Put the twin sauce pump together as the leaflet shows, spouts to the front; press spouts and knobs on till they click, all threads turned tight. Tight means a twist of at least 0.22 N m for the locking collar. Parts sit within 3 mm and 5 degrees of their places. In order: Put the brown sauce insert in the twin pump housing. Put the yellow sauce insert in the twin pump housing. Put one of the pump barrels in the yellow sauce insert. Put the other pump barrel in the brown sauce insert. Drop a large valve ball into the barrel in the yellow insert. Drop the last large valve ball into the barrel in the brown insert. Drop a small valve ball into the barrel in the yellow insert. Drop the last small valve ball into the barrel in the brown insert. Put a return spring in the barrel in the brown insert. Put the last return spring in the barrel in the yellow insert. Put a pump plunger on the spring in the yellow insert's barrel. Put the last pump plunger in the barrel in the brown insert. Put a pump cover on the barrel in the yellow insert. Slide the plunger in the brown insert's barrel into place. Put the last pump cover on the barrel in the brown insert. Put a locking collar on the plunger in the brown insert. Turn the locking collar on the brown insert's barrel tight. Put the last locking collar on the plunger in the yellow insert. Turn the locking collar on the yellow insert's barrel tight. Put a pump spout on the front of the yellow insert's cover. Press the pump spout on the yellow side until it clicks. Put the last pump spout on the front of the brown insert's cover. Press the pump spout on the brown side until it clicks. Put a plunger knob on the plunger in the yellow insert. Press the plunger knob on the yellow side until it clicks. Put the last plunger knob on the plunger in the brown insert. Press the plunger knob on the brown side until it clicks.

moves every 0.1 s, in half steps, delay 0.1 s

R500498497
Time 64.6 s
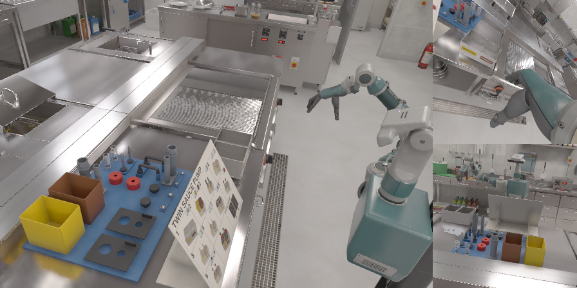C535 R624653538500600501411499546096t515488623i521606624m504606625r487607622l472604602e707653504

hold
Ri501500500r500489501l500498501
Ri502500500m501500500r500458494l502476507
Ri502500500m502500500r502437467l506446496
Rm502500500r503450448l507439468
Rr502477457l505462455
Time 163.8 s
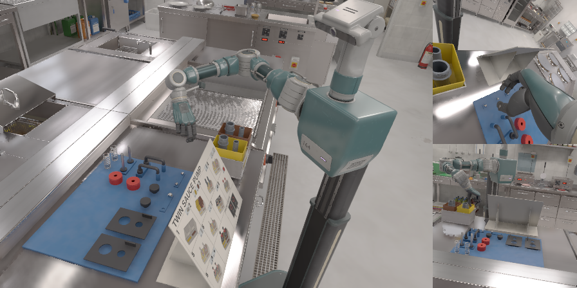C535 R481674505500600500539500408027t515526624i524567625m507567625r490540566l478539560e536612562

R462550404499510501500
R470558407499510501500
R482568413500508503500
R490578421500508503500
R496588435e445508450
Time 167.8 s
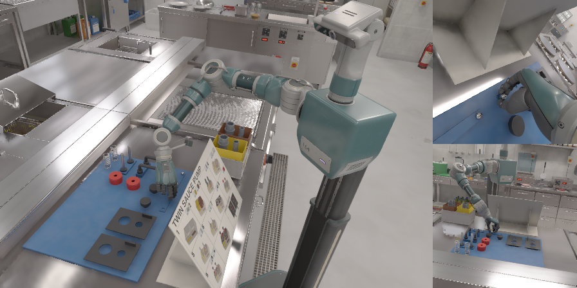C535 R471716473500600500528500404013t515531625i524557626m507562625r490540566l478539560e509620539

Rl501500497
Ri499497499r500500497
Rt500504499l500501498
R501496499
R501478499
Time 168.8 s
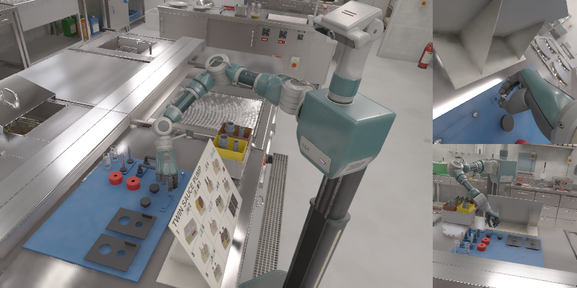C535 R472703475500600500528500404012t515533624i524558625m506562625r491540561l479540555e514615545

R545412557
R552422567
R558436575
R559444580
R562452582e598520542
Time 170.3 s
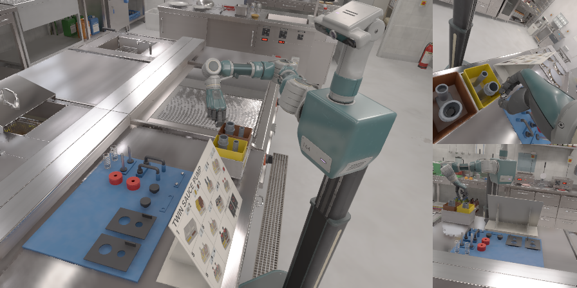C535 R516669536499600499528500404012t514533624i523557625m506562625r490541561l479540555e585624570

R561514581e554458493
R546520561m501497498e535456495
R530524541e520472497
R514518520
R504508507
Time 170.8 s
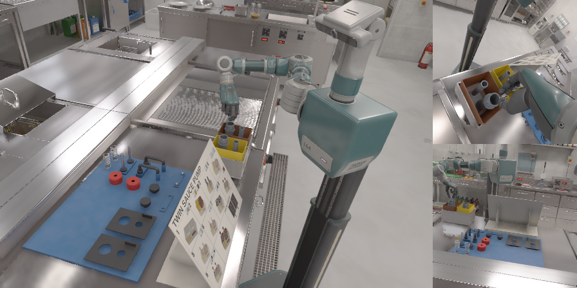C535 R530674555499600499528500404012t514533624i523557625m507562625r490541561l479540555e599617568

R499502499
hold
hold
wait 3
R497500494
hold
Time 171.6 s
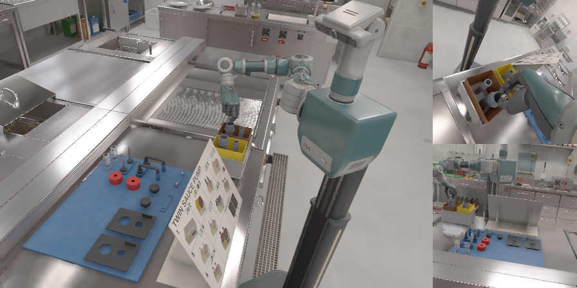C535 R530674555500600500528500404012t514533624i523557625m507562625r490541561l479540555e598617568

hold
hold
R501508496
R501518493t501504499i500499499m499497499
R500520494
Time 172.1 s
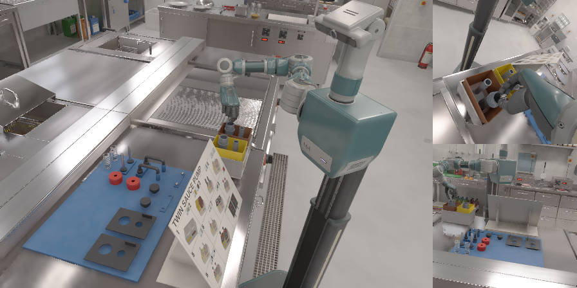C535 R530676555500600500528500404012t514533624i523557625m507562625r490541561l479540555e598617568

R500514497t501503500i500499500
Rt500501500i500499500m501499500
R500502497t499500500i499500500m501501500
Rt499499500i500501500m501502500
Rt500498500i500502500m500502500
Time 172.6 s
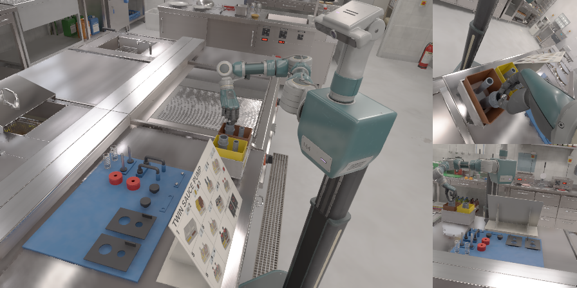C535 R530678555499600500528500404014t514531625i523558625m507563625r490541561l479540555e598618568

Rt500497500i500503500m500503500
Rt501495500i500509500m500505500r500500502l500500502
Rm500503500r500499503
hold
Rr500500502l500500502
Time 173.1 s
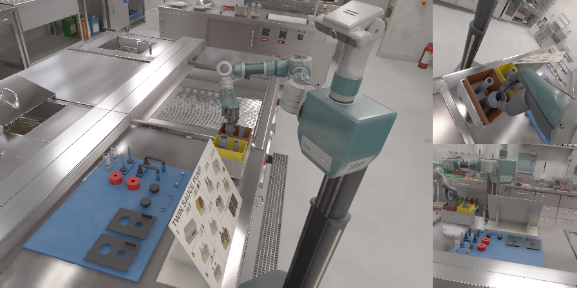C535 R530678555499600500528500404026t514526625i524567625m507568625r490540563l478540557e598618568

Rr500500502
Rr500500502
Rm499500500r500500502l500499501
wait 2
R494480492500496500500t501502499l501500500
R486462483500492500500t501506499i500498500m500499500r500500498l501500499
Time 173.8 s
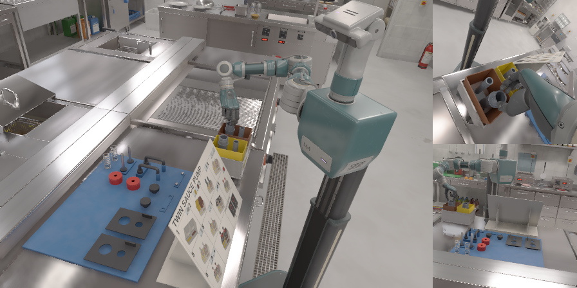C535 R530678555500600500528500404026t514526625i524567625m506568625r490540566l478539559e598618568

R460458458500482500500t500502500r501500500l501500500
R435470435500472500500t500501500i500499500r501500500
R417484419500464500500t500502500i500499500m500498500r500500499l500500499
R414498417501462499500t500499500i501500500m500501500r499500500l500500501e377502509
R415510418500464500500t500503500i500498500m500499500r499500499l500500499
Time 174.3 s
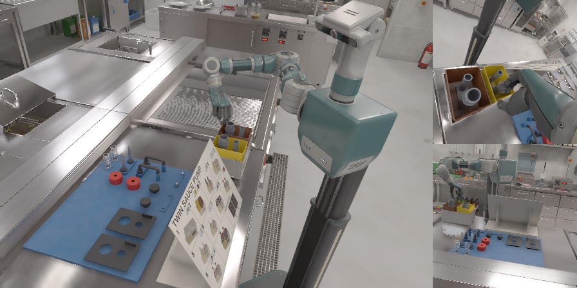C535 R517671542499600500548500412021t515530624i524565625m506566625r490540565l479539559e583615571

R418518418500464500500t500498500i500499500m500499500r500500501l500500501
R419528419500464500500t500499500
R422538422500464500500
R427550426499466501500
R434560430499468501500
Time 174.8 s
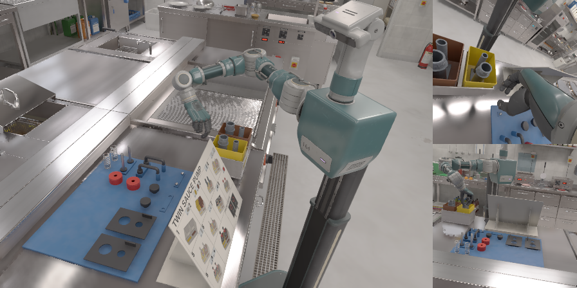C535 R495678522501600500573500432021t515529624i524564625m506565625r490540566l478539560e549614567

R441572437499470501500
R448584447501474501500
R461592460501480501500
R475594471499488501500
R490582485499494501500
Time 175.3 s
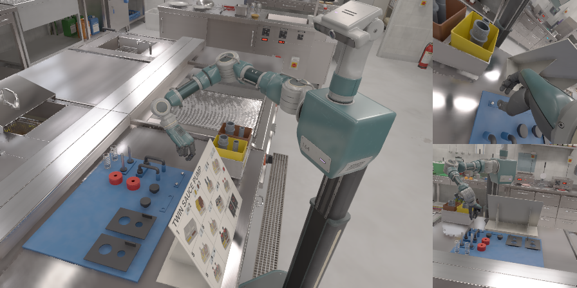C535 R481701508501600500587499451021t515529624i524564625m506565625r490540566l478539560e520617551

R497562494500496503500e473512474
R501534499
hold
R504500499
hold
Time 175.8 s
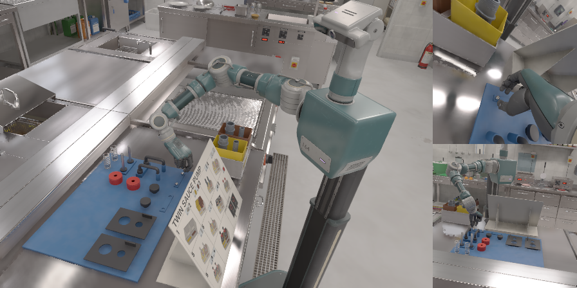C535 R480709507500600500588500452021t515529624i524564625m506565625r490540566l478539560e516619547

hold
hold
hold
R506498500
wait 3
R504516499
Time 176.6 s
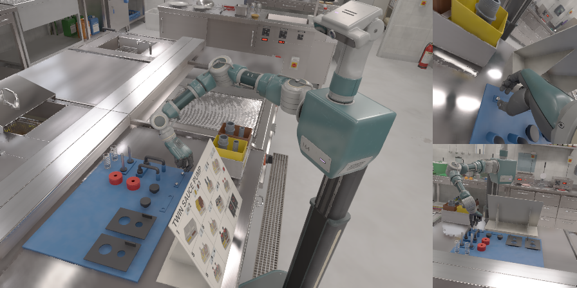C535 R480709507500600500588500452021t515529624i524564625m506565625r490540566l478539560e516619547

R504532499
R504536499
R503528500
R503516500499500501500
hold
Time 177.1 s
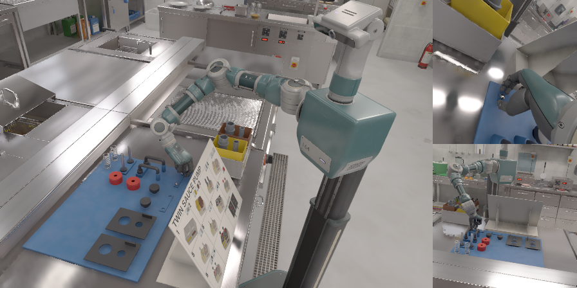C535 R480716507500600500588500452021t515529624i524564625m506565625r490540566l478539560e515621545

hold
R504498499
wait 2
R501500499
Rt500502500i500498500m500498500
R500498497t500504500i500495500m500496500
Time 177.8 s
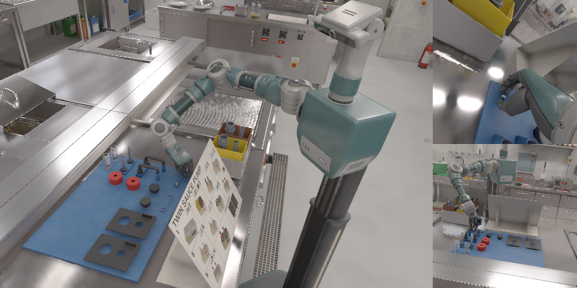C535 R480717507499600499588500452021t515529624i524564625m506565625r490540566l478539560e515622545

R501498499m500496500
Rt500504500i500495500m500496500
Rt500504500i500495500m500501500
Ri500495500
Rt500499500i500495500
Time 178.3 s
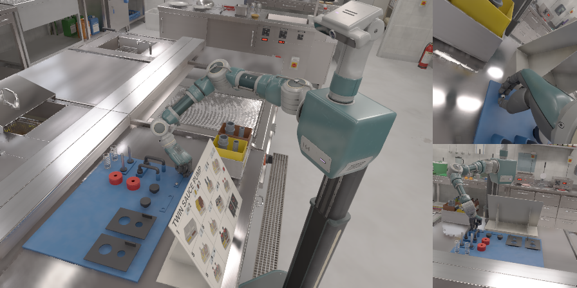C535 R480717507499600499588500452011t515534624i524557626m506563625r490540566l478539560e514622545

Ri500494500
Rt500503499i499498499m500499500
Rt500506498i499498498m500498499r500500498l500500498
Rt500506499r500500497
Rl501500497
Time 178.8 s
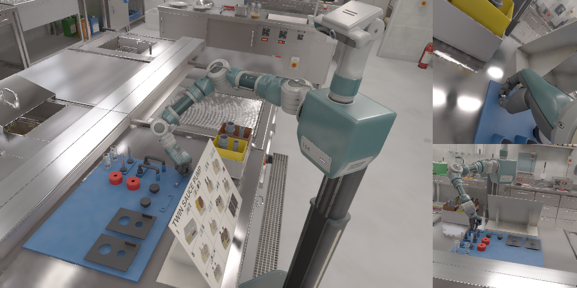C535 R480717507500600499588500452007t515537623i524555625m506563625r490540564l478539558e514622545

Rr500500497
Rm500498500r500501498l500501498
Rr500501498
Rm500499500l500500499
Rt500501500i500499500r500499500l501499500
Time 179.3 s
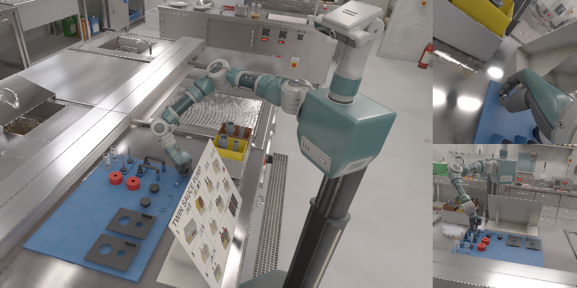C535 R480717507500600499588500452006t515537624i524555625m506563625r490541561l478540555e514622545

Rt500499500i500501500m500501500r500499501l501499501
Rt500498500i500502500m500502500
Rt500497500i500503500m500503500
Rt500497500i500503500m500503500
Rt500496500i500505500m500503500
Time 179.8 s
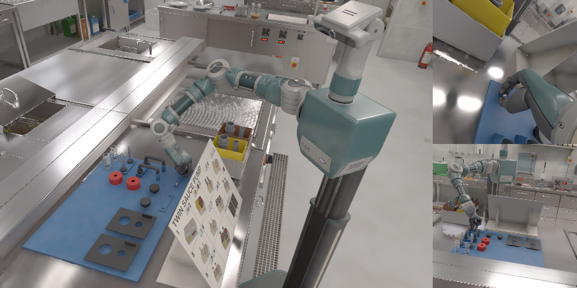C535 R480717507499600499588500452011t515535624i524556625m506566625r490540562l479539556e514622545

Ri500505501m500501500
Ri500505501m500498500
Rt500498500i500505500m500497500r500500502l500500501
Rt500497500i500503500m500498500l500500502
R501498496i500502500r500500502
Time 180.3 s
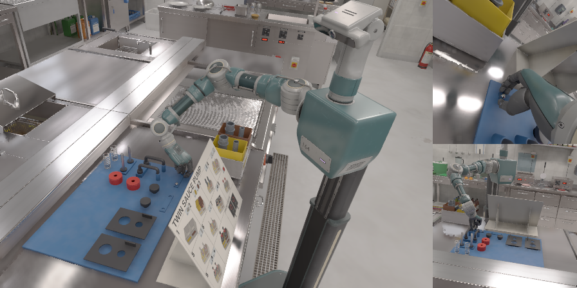C535 R480717507500600499588500452018t515531624i524563625m506565625r491540563l479539557e514622545

R500498494t500501500i500498500m500498500r500500503l500500502
Rt500504500i500496500m500495500
Ri500496500m500498500
Rt500503501i500496500m500501500
Rt500503500i500495500
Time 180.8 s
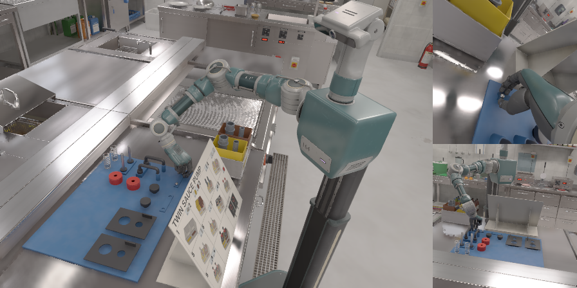C535 R480717507500600499588500452014t515533624i524560625m506563626r491540566l479539559e514622545

Rt500503500i500495500
Rt500505500i499500500
Rt501503499i499498499m500498499r500500499
Rt501504499r500500497l500500498
Ri500495499m500496500
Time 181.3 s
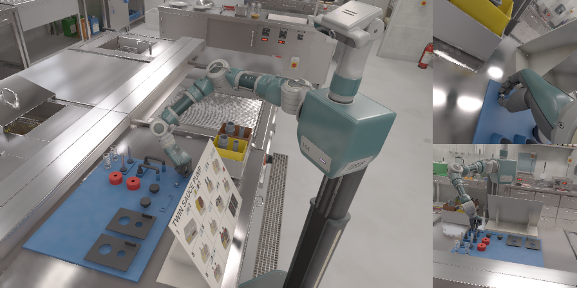C535 R479717507500600499588500452011t515535624i524559626m506564625r491540566l479539559e514622545

Rm500497500r500500497l500500497
Rt501504499l500501498
Ri499497499m500498499r499501498
Rt501503499i499498499
Rt500501500i500499500m500499500r500500501
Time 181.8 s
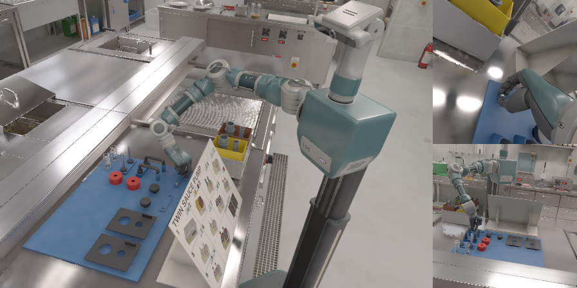C535 R480717507500600499588500452010t515535624i524558626m506563625r490541562l478540556e514622545

Rt500499500i501500500m500501500l500499501
Rt500498500i500501500
Rt500498500i500502500m500502500
Rt500497500i500503500m500503500
Rt500496500i500505500m500505500
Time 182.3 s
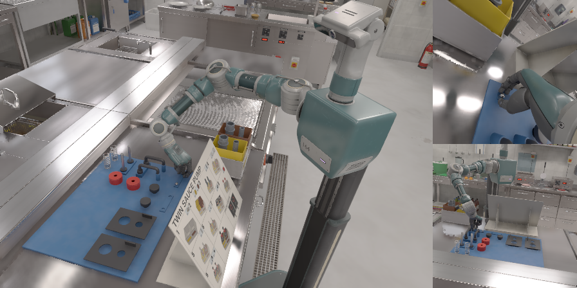C535 R479717507500600499588500452014t514533624i524560626m507564625r490540563l478539557e514622545

Ri500505500
Rm500501500
Ri499502500m500497500r500500501l501500501
R503498497t501499500r500500502l501500502
R501498496
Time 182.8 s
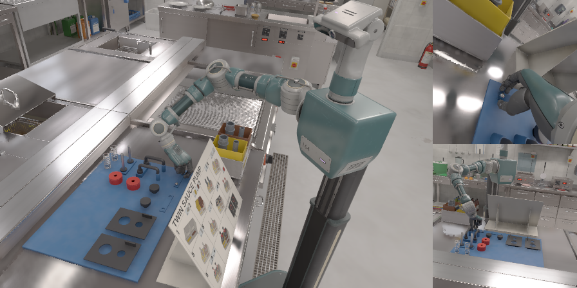C535 R479717507500600499588500452021t514530624i524565626m507567625r490540564l479539557e514622545

R500498494t501503500i500496500m500498500r500500502l500500502
R501498496t500505500i500494500m500495500
Ri500493500
Rt500504500i500493500m499500500
Rt500504500i500493499m500501499
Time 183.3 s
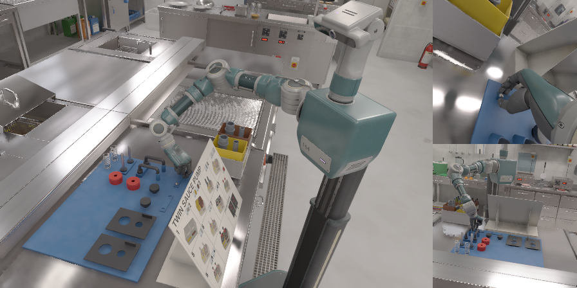C535 R479717506500600499588500452013t515533624i524560626m507563626r490540566l479539559e514622544

Rt500501500i500497499m500498500
Rt500503499i499496498m500496499r500500498l500500499
Rt501503498r500500497l500500497
hold
Rr500500497l501501498
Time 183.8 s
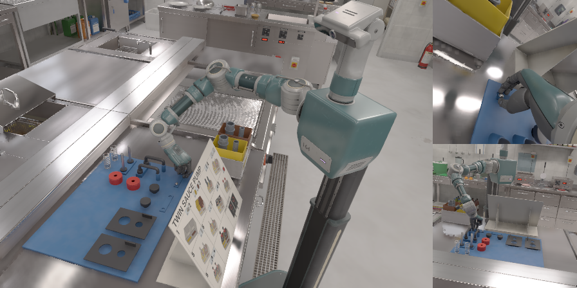C535 R479717506500600499588500452011t515534624i524558626m506563626r490540564l478539558e514622544

Rr500501498l501501498
hold
hold
R501480499
R501454499
R506424500500502500500
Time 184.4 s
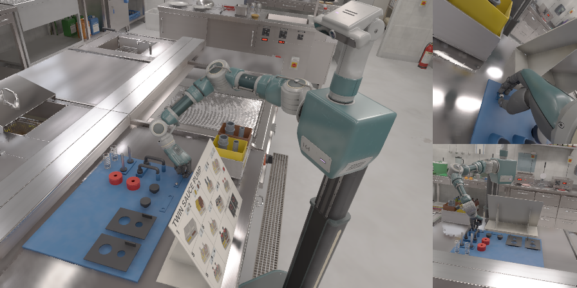C535 R479716506500600499588500452011t515534624i524558626m506562625r491541561l479540555e514622545

R516406504
R527396507500504500500
R537398511500504500500
R553404515501506499500
R565412519501508499500
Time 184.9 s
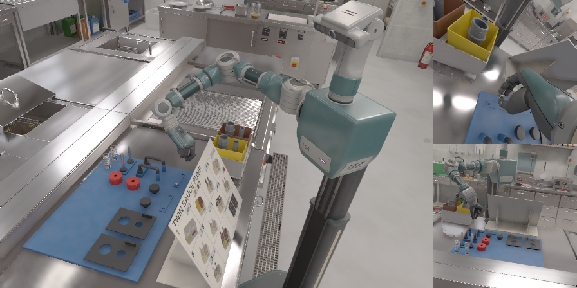C535 R484693507499600499587500450010t515534624i524558626m506560624r491541561l479540555e524615554

R578424523500512500500
R587434525500512500500e597502547
R595448528500512497500
R599460530500514497500e611514535
R604472531501514499500e619516529
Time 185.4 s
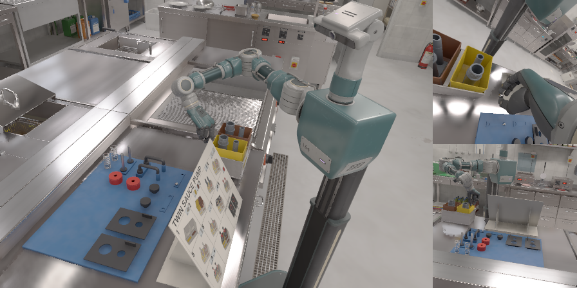C535 R506674514499600500581500442010t515534624i524558626m506560624r491541561l479540555e553615569

R607484531500514500500t502503500r499500499
R604498531499514499500
R595510528500512497500
R571520521501508499500e586506497
R544528512501506499500
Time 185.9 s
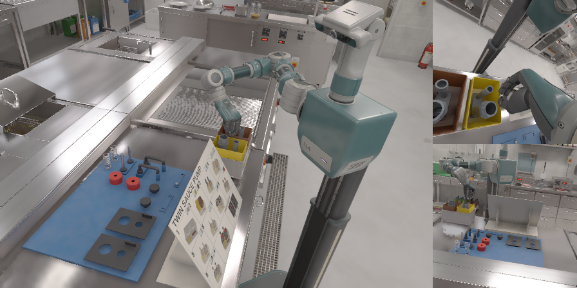C535 R529672522499600499574500433010t515534624i524558626m506560624r490541561l479540555e578616572

R520522505
hold
hold
hold
R500500497
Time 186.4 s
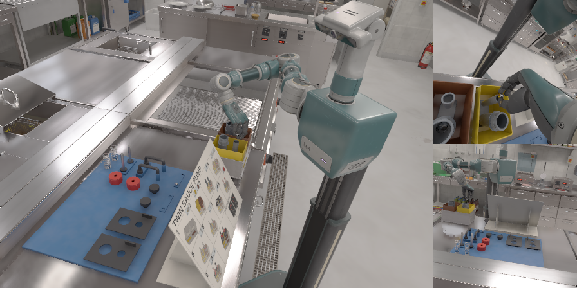C535 R535676524500600500573500431010t515534624i524558626m506560624r490541561l479540555e586617571

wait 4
R499500496
hold
hold
R500500497
hold
R500502497
R501510496
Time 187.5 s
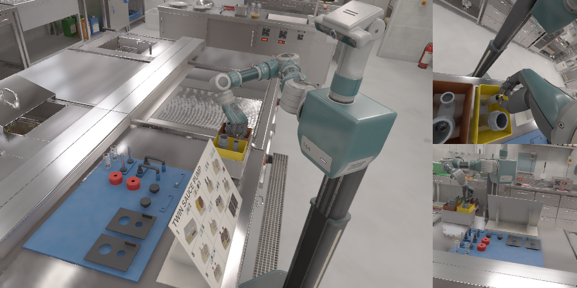C535 R535677523500600500573500431010t515534624i524558626m506560624r490541561l479540555e585617571

R501518493
R501520493
R501516496i499497499
R501510499t500501500i500499500
Rt500499500i500501500m500501500
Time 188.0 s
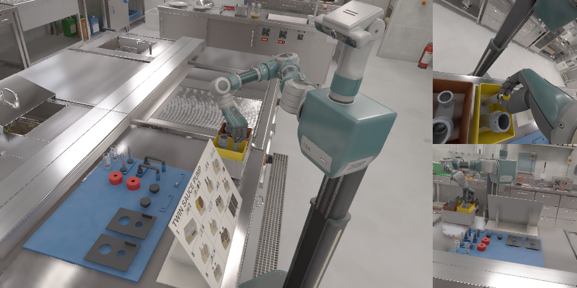C535 R535680523500600500573500431010t515534624i524558626m506560624r490541561l479540555e584617571

Rt500499500i500501500m500502500
Rt500498500i500502500m500503500
Rt500497500i500503500m500503500
Rt500496500i500505500m500503500r500500501l500500501
Ri500505500r500500502l500500502
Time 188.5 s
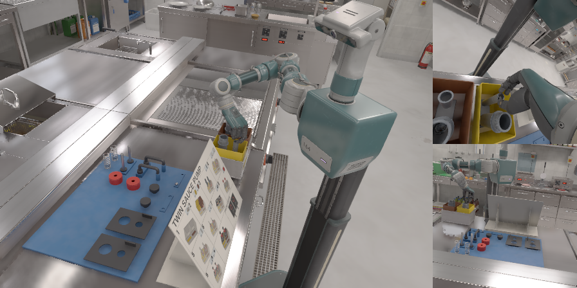C535 R535681523500600500573500431015t515531625i524560626m506563624r490541561l479540555e584617571

Rm500501501r500500503
Rl500500502
Rr500500502l500500502
R500500497i499500499r500500502
hold
Rr500500501l501499501
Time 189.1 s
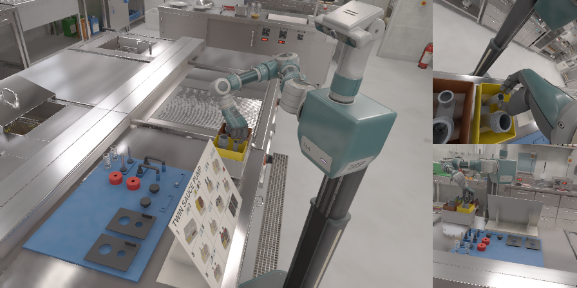C535 R535681523500600500573500431021t515529624i524565625m506565625r490541565l478540559e584617571

hold
R500496497
R494480494
R484464488500498500500
R457460472500494500500
R426468456500492500500e401504502
R404484446500490500500
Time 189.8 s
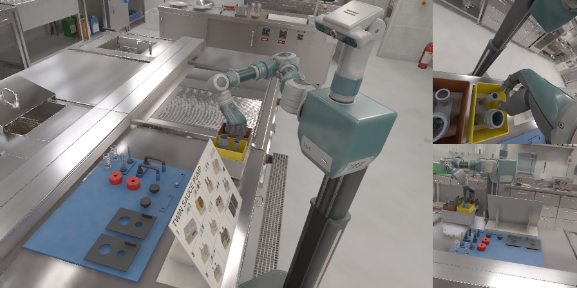C535 R529674520500600500574500433021t515528624i523565625m506565625r490540566l479539559e574617572

R400496442500488500500
R401508441500486500500
R404516441500488500500
R406526445500488500500
R409534448500488503500
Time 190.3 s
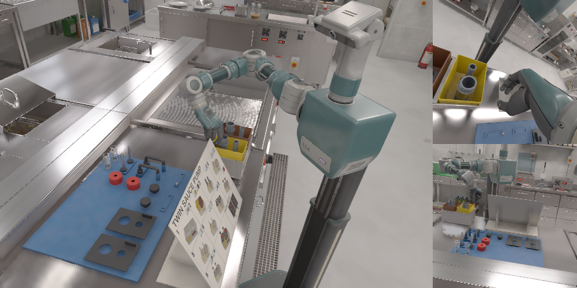C535 R504675506501600500581499441021t515528624i523565625m506565625r490540566l479539559e540614564

R414546450500488503500
R419556452500490503500e403498437
R427570457499490501500e414504433
R436578463499490501500e424512432
R454590472e440522439
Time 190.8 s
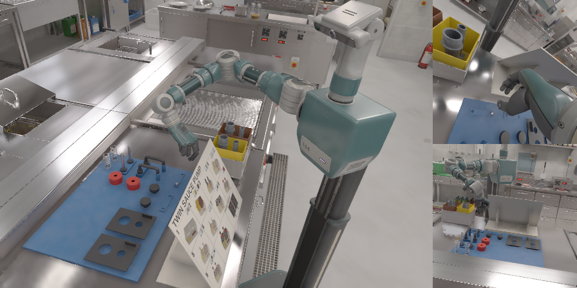C535 R483687495501600500586499449021t515528624i523565625m506565625r490540566l479539559e520614551

R469590481500496503500
R484578490
R496558496
R501532499
R504512499
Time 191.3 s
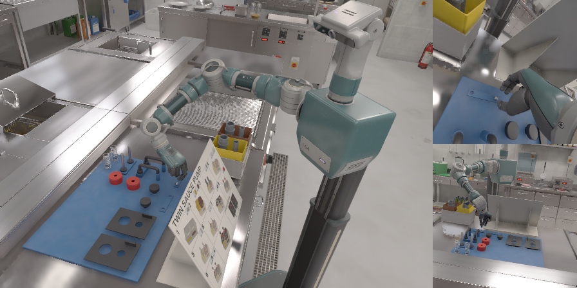C535 R475708490500600500588500452021t515528624i523565625m506565625r490540566l479539559e509620539

hold
hold
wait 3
R506498500
hold
hold
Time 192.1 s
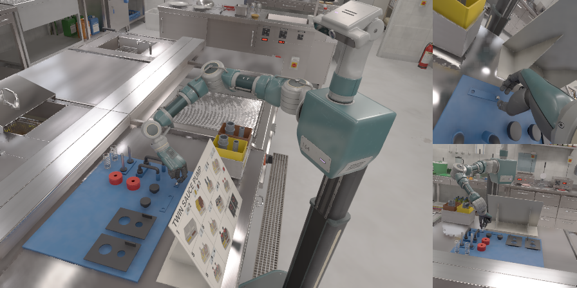C535 R475709490500600500588500452021t515528624i523565625m506565625r490540566l479539559e509621538

hold
R504516499500498500500
R504532499
R504538499
R503528500
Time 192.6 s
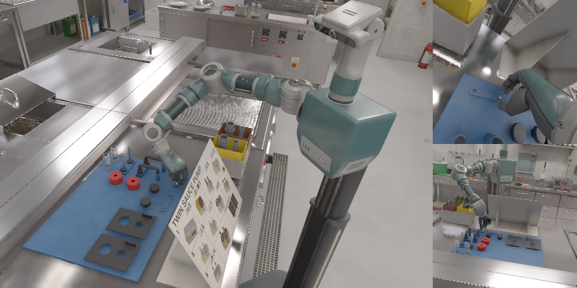C535 R475714491500600500588500452021t515528624i523565625m506565625r490540566l479539559e508622537

R504516499501500501500
hold
R504500499
hold
hold
R501498499
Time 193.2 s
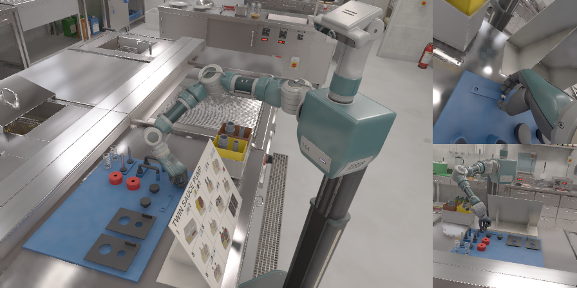C535 R476717490500600500588501453021t515528624i523565625m506565625r490540566l479539559e507624536

R499498499t500503500i500499501m500497500
Rt500505500i500497501m500495500
Rt500505500i500496500m500495500
Rt500505500i500494500m500500499
Rt500505500i500494500
